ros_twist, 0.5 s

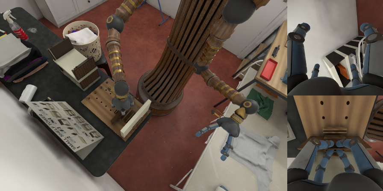R 648 149 863, 0 0 -100, -86 51 0, 18, tips 0 -19 177, 18 0 176, 0 19 176, -20 0 176. L 380 664 999, 81 14 -57, -40 -59 -70, 195, tips 0 110 179, 110 0 179, 0 -110 179, -110 0 179. Base. Camera 823 462 1803, -34 -29 -90, -80 60 10

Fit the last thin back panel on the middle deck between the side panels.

right_twist: {linear: {x: -0.001, y: 0.000, z: -0.001}, angular: {x: 0.00, y: 0.00, z: 0.00}}
right_gripper: {position: 0.026}
right_thumb: {thumb_x: 0.000, thumb_y: -0.012, thumb_z: 0.009}
right_index: {index_x: 0.020, index_y: 0.000, index_z: 0.013}
right_middle: {middle_x: 0.000, middle_y: 0.021, middle_z: 0.013}
right_ring: {ring_x: -0.017, ring_y: 0.000, ring_z: 0.012}
left_twist: {linear: {x: 0.000, y: 0.000, z: 0.000}, angular: {x: 0.00, y: 0.00, z: 0.00}}
left_gripper: {position: 0.195}
left_thumb: {thumb_x: 0.000, thumb_y: 0.000, thumb_z: 0.000}
left_index: {index_x: 0.000, index_y: 0.000, index_z: 0.000}
left_middle: {middle_x: 0.000, middle_y: 0.000, middle_z: 0.000}
left_ring: {ring_x: 0.000, ring_y: 0.000, ring_z: 0.000}
cmd_vel: {linear: {x: 0.000, y: 0.000}, angular: {z: 0.000}}
